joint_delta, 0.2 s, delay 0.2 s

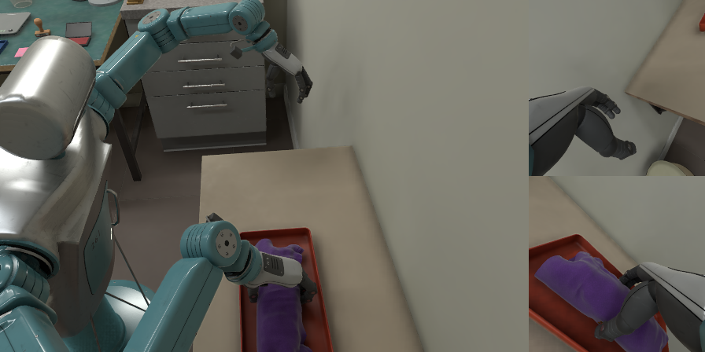R joints 124 54 -91 121 -112 79 -113, 573 -203 30, 0 0 -100, 100 3 0, 71, tips 15 -1 124, 21 86 126, 4 86 125. L joints 135 62 -95 93 94 -71 13, 626 326 108, 0 0 -100, -94 33 0, 60, tips 15 -9 124, 21 -84 125, 4 -84 125. Torso joints 104. Base. Camera 545 -572 717, 1 70 -71, 100 -4 -2

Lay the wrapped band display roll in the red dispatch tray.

R499499499501499500501523t500493500i500516499m500515500 L500500500500500500500499t500500500i500500500m500499500 B500500500
